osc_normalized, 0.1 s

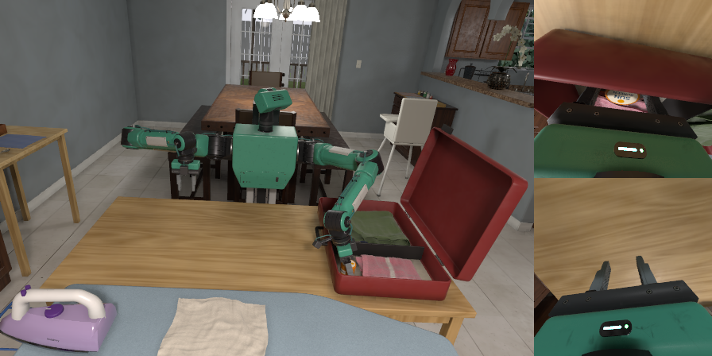R 423 -332 981, 0 0 -100, 1 100 0, 48. L 727 324 832, 2 34 -94, -100 5 -1, 76. Base. Camera 1750 -38 1633, -91 3 -41, 1 100 6

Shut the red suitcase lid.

[0.000, 0.000, 0.000, 0.000, 0.000, 0.000, 0.12, 0.002, -0.007, 0.051, 0.000, 0.000, 0.000, -0.37, 0.000, 0.000, 0.000]
